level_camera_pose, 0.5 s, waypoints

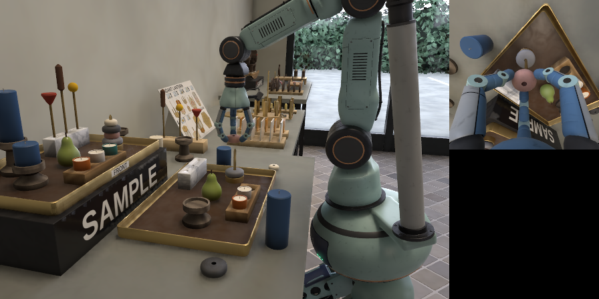R 29 280 1059, -1 100 1, 3 1 -100, 39, tips 0 -27 146, 24 13 146, -24 14 146. Base. Camera 428, 0 29 96, 100 -1 0
R507570515499600501503501400039t500500500i500500500m500500500 B500500500

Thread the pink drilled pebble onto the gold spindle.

R508573514500600500503500400024t500509497i486493494m515493494
